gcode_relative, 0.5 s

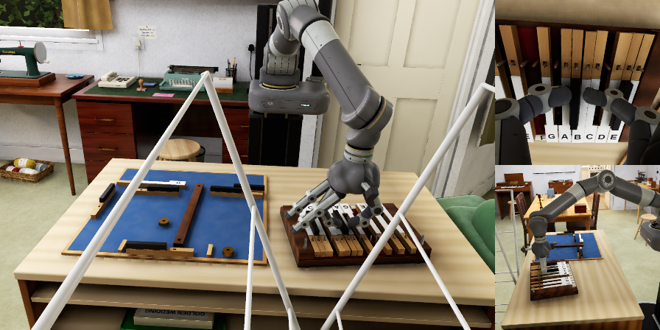R 751 143 57, 0 -3 -100, 15 -99 3, 13, tips 0 -20 158, 30 125 156, 0 17 161, -30 125 156. Base. Camera 1553 -67 570, -91 -3 -42, -4 100 3

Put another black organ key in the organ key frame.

G91 G1 X-19.4 Y-50.6 Z25.7 A-0.3 B0.3 C-10.0 S13.5
M100 (middle) 0.0 -0.5 -0.9
